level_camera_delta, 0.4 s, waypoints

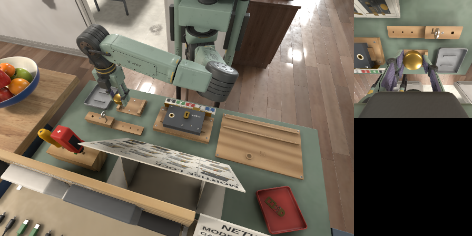R -236 550 450, 0 100 -1, -96 0 28, 43. Base. Camera 687, -2 84 54, 100 2 0

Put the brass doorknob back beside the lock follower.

R602494487501500499494 B500500500
